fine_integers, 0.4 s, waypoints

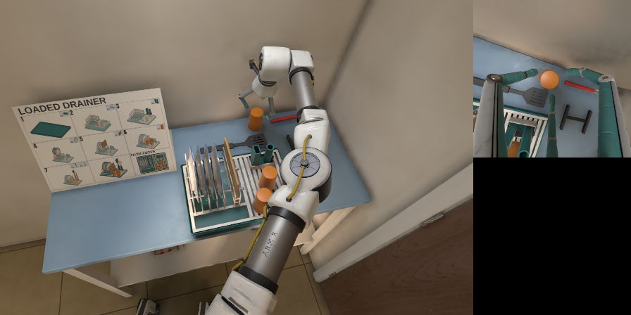R 829 -320 119, 32 4 -95, 9 -100 -1, 69, tips 0 -41 200, 35 20 199, -35 20 200. Base. Camera 100 -231 899, 54 -2 -84, 4 -100 5
82892,-32030,11854,-30764,-1441,-5037,6916,0,-4132,19967,3550,2016,19945,-3542,2025,19950,0,0,0

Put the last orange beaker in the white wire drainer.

82839,-31928,6710,-30877,-1375,-5137,6831,0,-4152,19969,3579,2026,19948,-3500,2060,19958,-22,-2,-3
